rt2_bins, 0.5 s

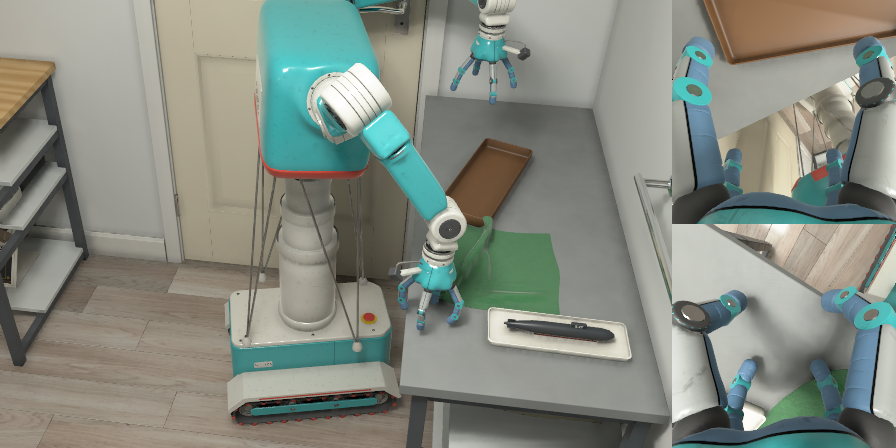R 177 -600 23, -7 -9 -99, 50 86 -11, 79, tips 0 -47 123, 47 0 123, 0 46 123, -46 0 123. L 413 -69 235, 0 0 -100, 0 -100 0, 126, tips 0 73 123, 73 0 123, 0 -73 123, -73 0 123. Base. Camera -180 -1727 1114, 12 79 -60, 99 -13 2

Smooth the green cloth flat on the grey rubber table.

0 131 165 136 128 127 129 93 128 128 128 128 128 128 128 128 128 128 128 128 128 128 128 128 128 128 0 128 128 128 128 128 128 128 128 128 128 128 128 128 128 128
